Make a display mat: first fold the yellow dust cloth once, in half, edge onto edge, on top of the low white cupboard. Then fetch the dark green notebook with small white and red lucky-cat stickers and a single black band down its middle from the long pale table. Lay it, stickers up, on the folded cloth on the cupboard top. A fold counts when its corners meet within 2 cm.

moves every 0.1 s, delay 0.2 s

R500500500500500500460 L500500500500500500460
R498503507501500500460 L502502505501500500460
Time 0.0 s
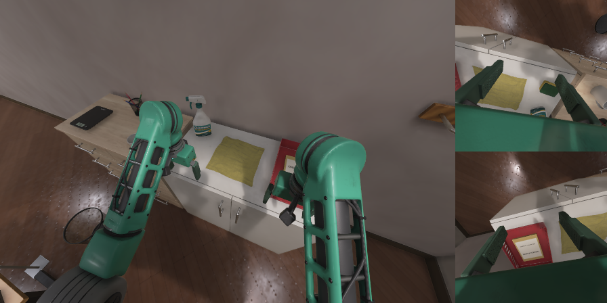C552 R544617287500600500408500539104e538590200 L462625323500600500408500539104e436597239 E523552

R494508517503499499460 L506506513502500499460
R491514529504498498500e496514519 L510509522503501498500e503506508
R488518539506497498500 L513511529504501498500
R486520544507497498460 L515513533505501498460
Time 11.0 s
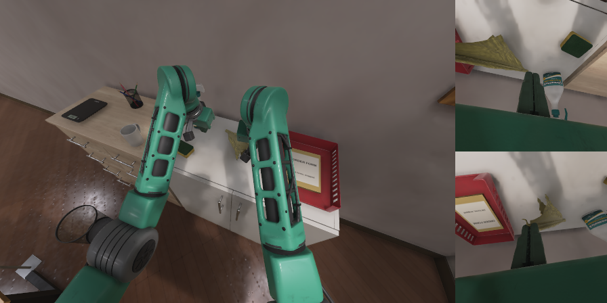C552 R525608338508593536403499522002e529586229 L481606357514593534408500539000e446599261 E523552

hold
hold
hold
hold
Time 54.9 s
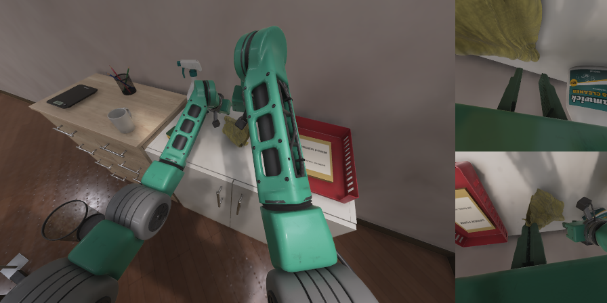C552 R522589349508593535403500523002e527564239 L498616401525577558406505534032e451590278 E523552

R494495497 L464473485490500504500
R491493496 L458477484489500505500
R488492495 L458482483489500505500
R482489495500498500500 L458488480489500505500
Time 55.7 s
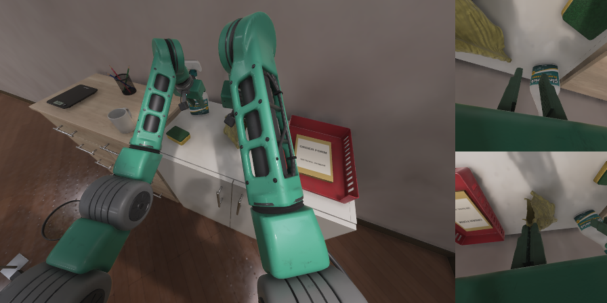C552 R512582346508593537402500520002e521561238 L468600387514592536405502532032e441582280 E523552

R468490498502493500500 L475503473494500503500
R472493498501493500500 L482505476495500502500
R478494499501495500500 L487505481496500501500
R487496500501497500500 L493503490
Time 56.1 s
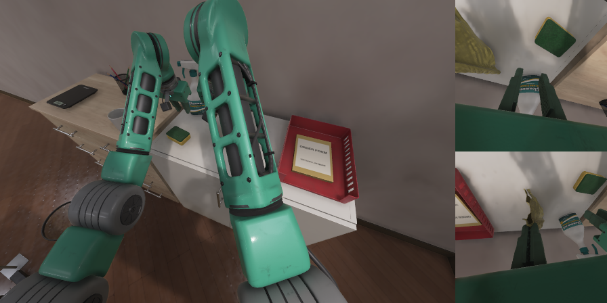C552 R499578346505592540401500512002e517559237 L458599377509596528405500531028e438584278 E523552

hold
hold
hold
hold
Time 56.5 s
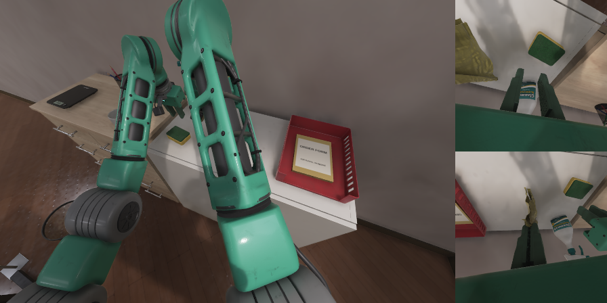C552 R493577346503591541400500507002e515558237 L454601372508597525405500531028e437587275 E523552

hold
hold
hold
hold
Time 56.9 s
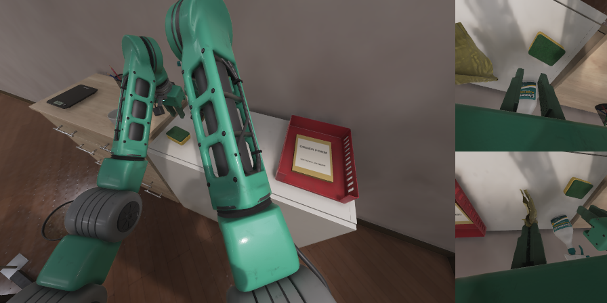C552 R493577346503591541400500507002e515558237 L454601372508597524405500531028e437586275 E523552

hold
hold
hold
hold
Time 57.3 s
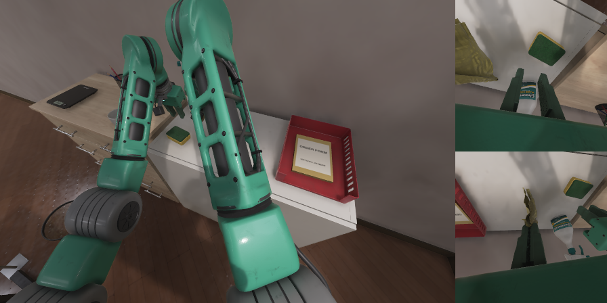C552 R494577346503591541400500507002e515558237 L454601372508597524405500531028e437586275 E523552

hold
hold
hold
hold
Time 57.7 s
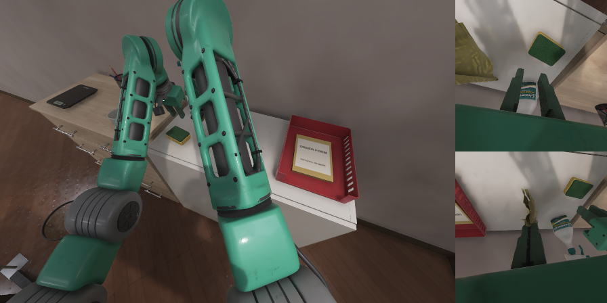C552 R494577346503591541400500507002e515558237 L454601372508597524405500531028e437586275 E523552

R500507499
R501515499
R502523499
R504525500
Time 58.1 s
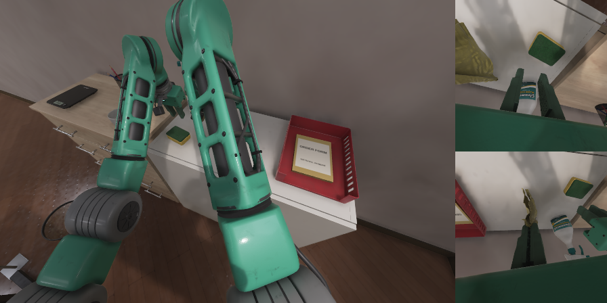C552 R494579346503591541400500507002e515561237 L454601372508597524405500531028e437586275 E523552

R507527501
R511525501499501500500 L502500499
R519523500498502500500 L505501498
R528521499497503500500 L509501496
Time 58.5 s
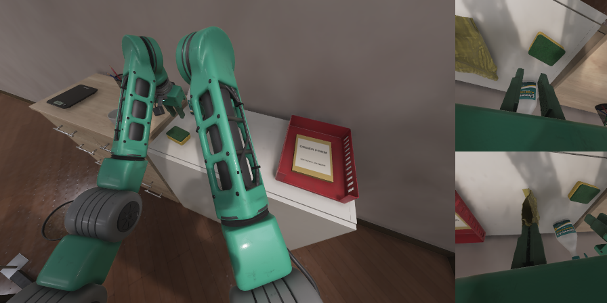C552 R495588346503591541400500507002e516568236 L454601372508597524405500531028e437586275 E523552

R535520499496504500500e516510500 L513502495
R536519500497505500500e516507500 L517503494
R534518501497504500500e515506500 L524505492500498500500
R531518501498503500500e514507500 L531508489499496501500
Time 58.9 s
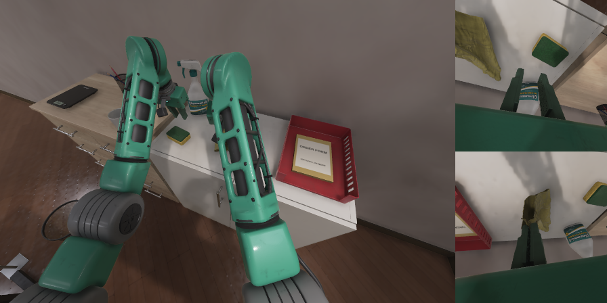C552 R506597346504593537401500512002e520573236 L458601371508597524405500531028e438587274 E523552

R529516502498503500500 L538513486498495501500
R528515503498503500500 L543515485498493501500
R525514503499502501500 L542516485498493500500
R523511503499502501500 L539516486498494500500
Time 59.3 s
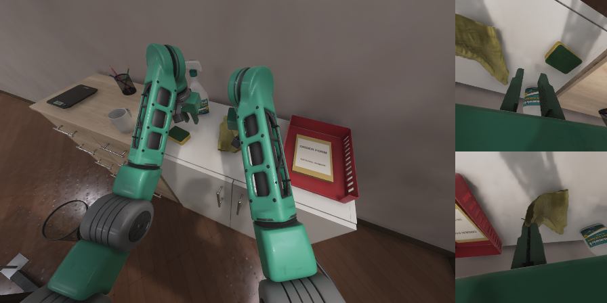C552 R521605346506594533402500518002e527576237 L472605365506597523403500525028e446591271 E523552

R519510502499502500500 L535516487499495500500
R517508502499503500500 L532516489499495500500
R512506501 L525513491499496500500
R509503501499502500500 L519511493499497500500
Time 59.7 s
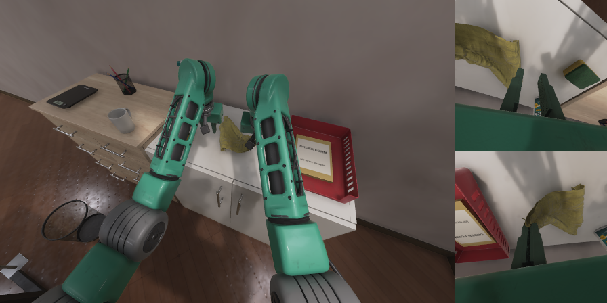C552 R530610347507595531402500521002e531577237 L488612359503598522401500516028e453594268 E523552

R504502500 L510506496
hold
hold
R500500500
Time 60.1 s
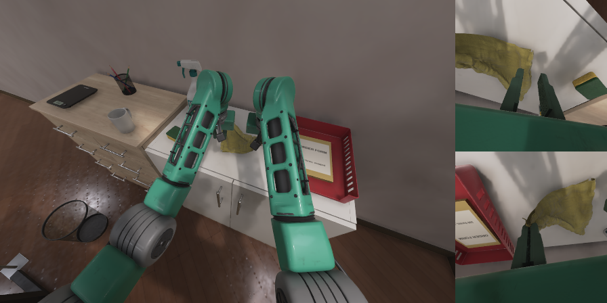C552 R533611347507595530403500523002e532577238 L495616357502598521401500512028e456596267 E523552

hold
L499501501
R498502500 L495509506500498502500
R496505501 L489518511500495504500
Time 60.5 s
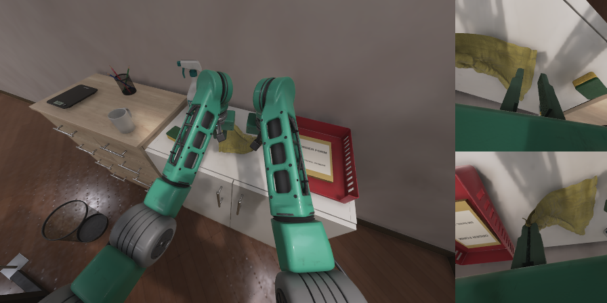C552 R533611347507595530403500523002e532577238 L495616357503598521401500513028e456596267 E523552

R494508501 L486526514500494504500
R493508501 L486528514500495504500
R493509500 L491529509500497503500
R494509500 L496525504501498501500
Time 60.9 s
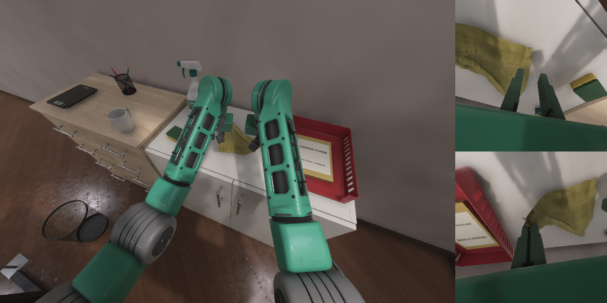C552 R531613348507595530403500523002e531578237 L490624361497598521400495506028e455597269 E523552

R495507501 L499520501
R496505501 L499514500
R497502501 L500507500
hold
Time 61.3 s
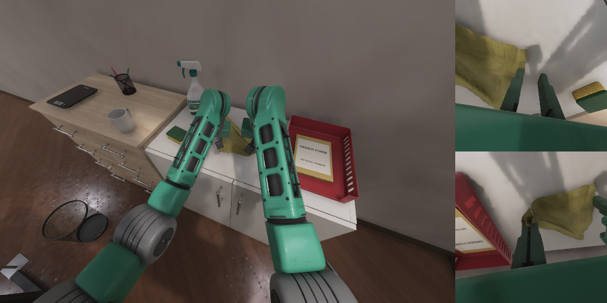C552 R529617348507595530403500523002e530579238 L489634363494598521400493504028e454601268 E523552

hold
hold
hold
L500501500
L500502500
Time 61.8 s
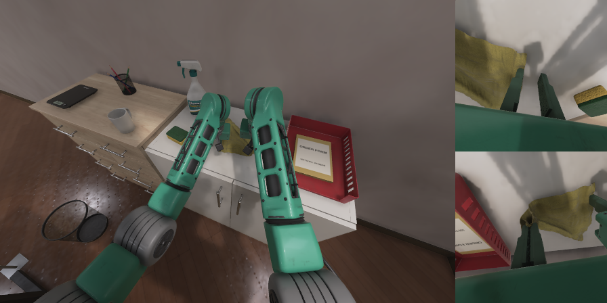C552 R528617348507595530403500523002e530579237 L489635363494598521400494504028e454601268 E523552

L500503500
L500502500
hold
hold
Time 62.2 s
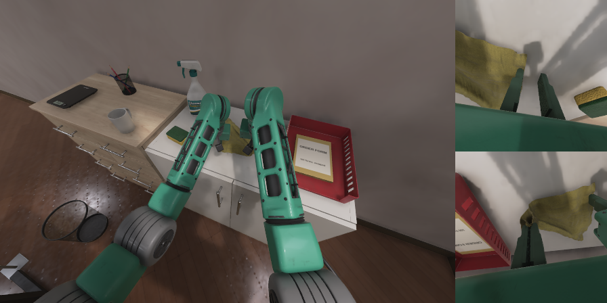C552 R529617348507595530403500523002e530579237 L489636363494598521400494504028e454602268 E523552

L500501500
L500502500
L500503500
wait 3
L497503500500501501500
L493503501500503501500
L490504502499505500500
L488504502499506500500
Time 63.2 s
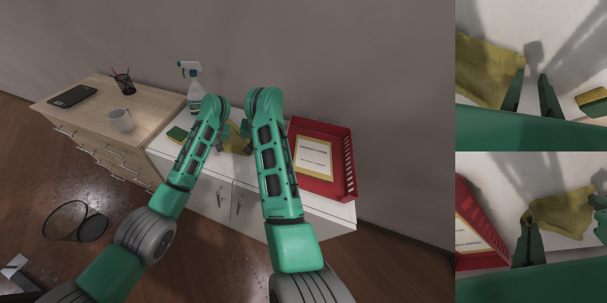C552 R529617348507595530403500523002e530579237 L488636363495598521400493505028e454602267 E523552

L487503501500506501500
L487503501500505501500
L488503501500505501500
L488503502500505500500
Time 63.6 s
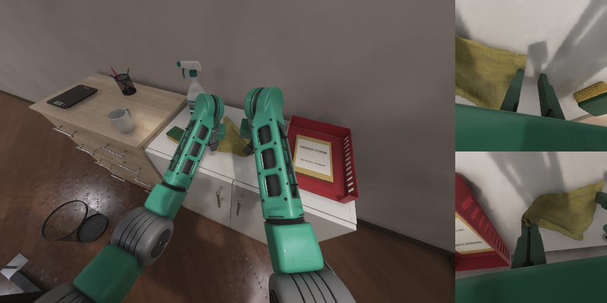C552 R529617348507595530403500523002e530579237 L484636364496598521401494512028e452603267 E523552

L490503501500504500500
hold
L498503499500501501500
hold
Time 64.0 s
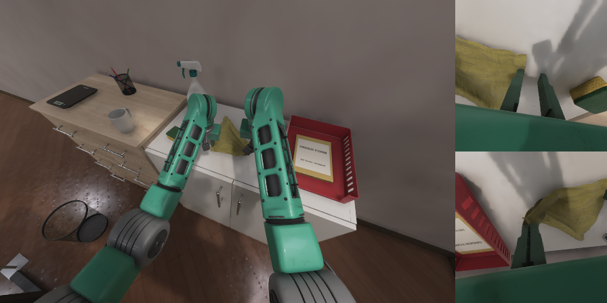C552 R529617348507595530403500523002e530579237 L480636365498598522402494519028e449604267 E523552

hold
hold
L500497499
L500494499
L501490499
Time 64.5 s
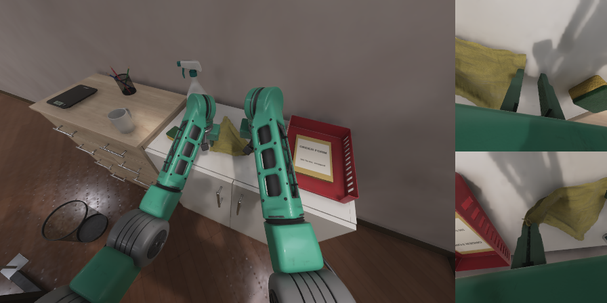C552 R529617348507595530403500523002e530579237 L480636365498598522402494519028e449604267 E523552

L504489498499500500500
L511489493499500498500
L517492488499500496500
L520495485499500496500
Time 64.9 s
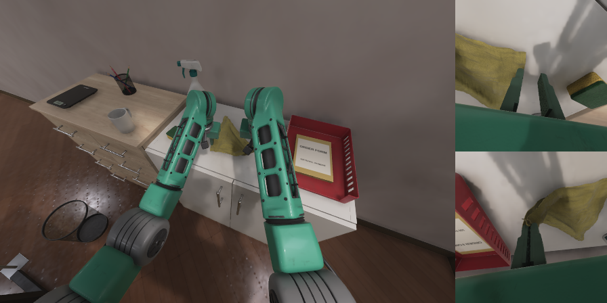C552 R529617348507595530403500523002e530579237 L480633364498598522402493520028e450603268 E523552

L518498486499500497500
L512499492499500498500
hold
hold
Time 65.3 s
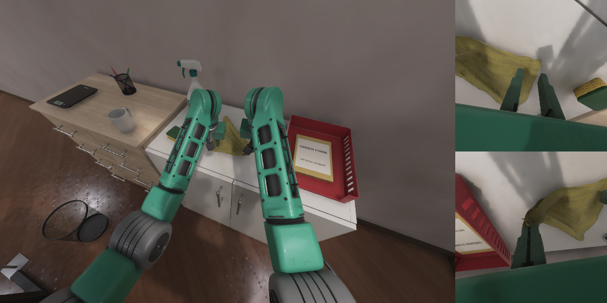C552 R529617348507595530403500523002e530579237 L488630359503598520402498520028e451604266 E523552

hold
L499505500
L498510501501499500500
L498514501501498499500
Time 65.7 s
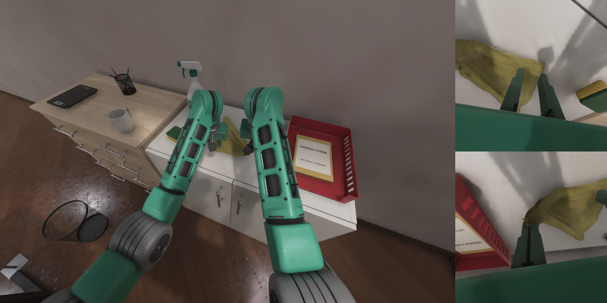C552 R529617348507595530403500523002e530579237 L489630358503598520402500520028e452604265 E523552

L498512501
L499508500
hold
hold
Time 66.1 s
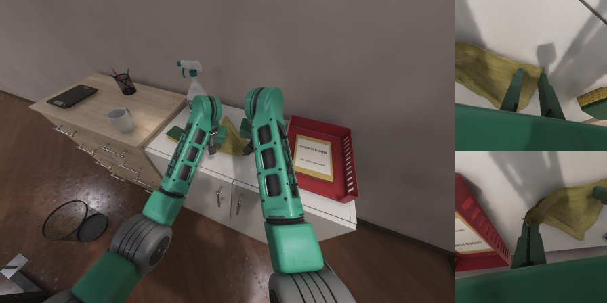C552 R529617348507595530403500523002e530579237 L488635359504598520402500518028e451607264 E523552

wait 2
L500502500
L500503500
L500503500
L500503500
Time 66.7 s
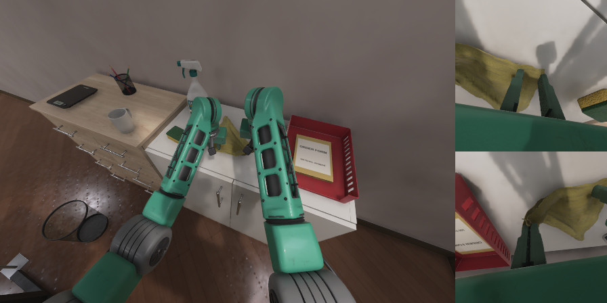C552 R529617348507595530403500523002e530579237 L488636359504598521402500518028e451607264 E523552

L500504500
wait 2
L500505499500500501490
L502505499500500501490
L503505499500500500490
L504505498
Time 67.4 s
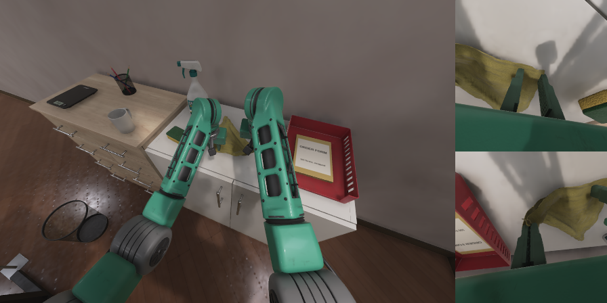C552 R529617348507595530403500523002e530579237 L488636359504598521402500518027e451607264 E523552

L504505498499500500490
L503504499499500501491
L503504499500500501493
L503504499500500500495
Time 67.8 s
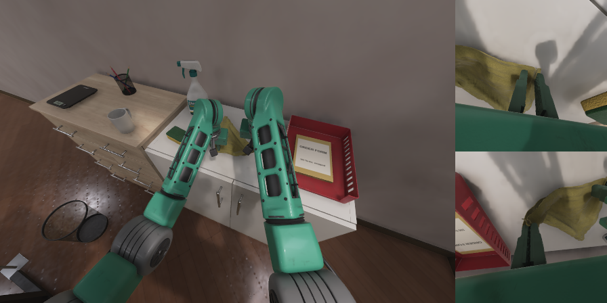C552 R529617348507595530403500523002e530579237 L490637359504598520402501518012e451607264 E523552

L503503499500500500500
L502503499
hold
hold
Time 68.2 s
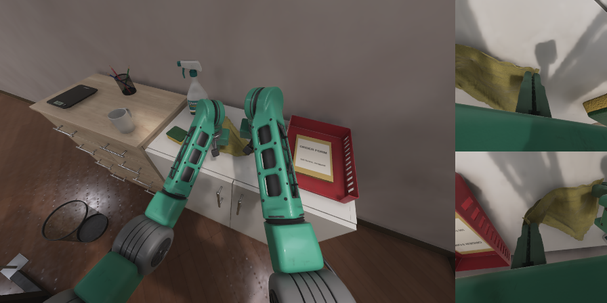C552 R529617348507595530403500523002e530579237 L491637358504598521402500518002e452607264 E523552

hold
R503495498 L501496500
R505490496 L500487502
R505483496 L499476506502502500500
R503480497 L497469511503503499500
